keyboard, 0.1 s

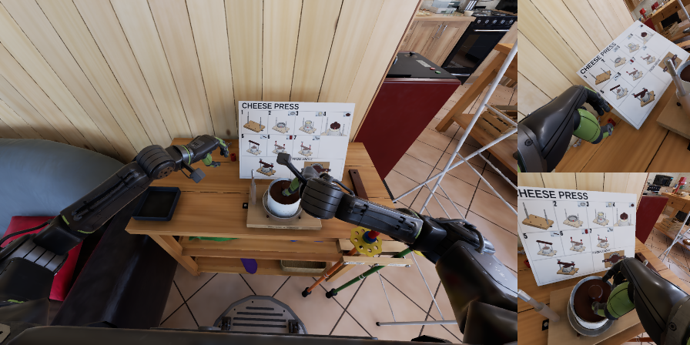R 101 459 346, -38 87 32, 63 -1 77, 29, tips 15 16 124, 15 77 125, 7 44 69, -10 41 60, -21 39 54. L -129 442 448, 25 89 37, -47 45 -76, 23, tips 15 -28 124, 24 -65 125, 6 -66 125, -10 -40 66, -21 -39 60. Base. Head 2 49. Camera 603, 0 75 66, 100 0 0

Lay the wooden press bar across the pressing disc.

R> d3 r9 s1 k1 e1 middle 0 0 1 little 0 0 1 L> x1
